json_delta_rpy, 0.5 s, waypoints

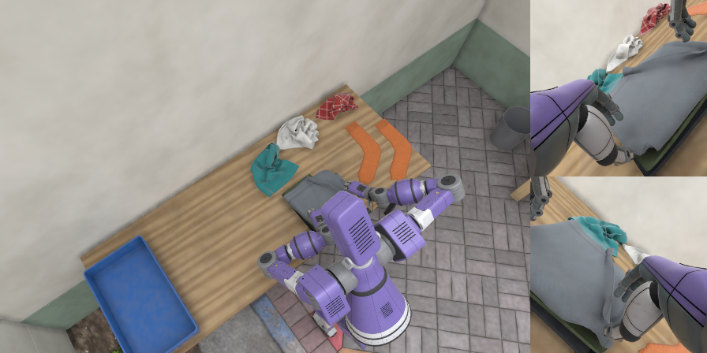R 381 -282 103, 18 0 -98, 96 22 18, 43, tips 15 18 125, 21 76 126, 4 76 126, -13 77 122. L 374 -60 104, 18 1 -98, -93 32 -17, 44, tips 14 -18 125, 21 -76 126, 4 -76 125, -12 -77 122. Base. Camera -62 449 1983, 37 -21 -90, -58 -82 -5

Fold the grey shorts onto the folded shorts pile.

{"right": {"position": {"x": 68.8, "y": -43.9, "z": 40.7}, "rotation": {"roll": 0.0, "pitch": 7.9, "yaw": 4.3}, "grip": 0.50, "thumb": {"thumb_x": 0.0, "thumb_y": -3.2, "thumb_z": 0.0}, "index": {"index_x": 0.0, "index_y": 2.6, "index_z": 0.0}, "middle": {"middle_x": 0.0, "middle_y": 1.7, "middle_z": 0.0}, "ring": {"ring_x": 1.0, "ring_y": 1.6, "ring_z": 0.0}}, "left": {"position": {"x": 37.3, "y": 82.5, "z": 39.3}, "rotation": {"roll": -0.4, "pitch": 7.5, "yaw": -0.1}, "grip": 0.51, "thumb": {"thumb_x": 1.0, "thumb_y": 2.7, "thumb_z": 0.0}, "index": {"index_x": 0.0, "index_y": -1.6, "index_z": 0.0}, "middle": {"middle_x": 0.0, "middle_y": -1.6, "middle_z": 0.0}, "ring": {"ring_x": 0.0, "ring_y": -1.6, "ring_z": 0.0}}, "base": {"forward": 0.1, "left": 0.1, "turn_left": 0.0}}
